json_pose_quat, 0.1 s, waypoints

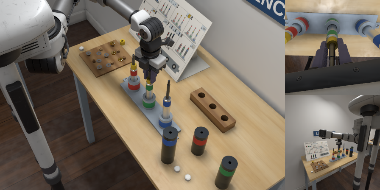R 576 -72 175, 0 0 -100, 24 -97 0, 22. Base. Camera 67 -784 1074, 37 55 -75, 83 -55 0
{"arm": {"position": [0.576, -0.072, 0.175], "rotation": [0.002, 0.993, 0.122, -0.001], "gripper": 0.022}, "base": [0.000, 0.000, 0.000]}

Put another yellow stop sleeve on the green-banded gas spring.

{"arm": {"rotation": [0.000, 0.993, 0.117, 0.001], "gripper": 0.000}, "base": [0.001, -0.001, 0.000]}
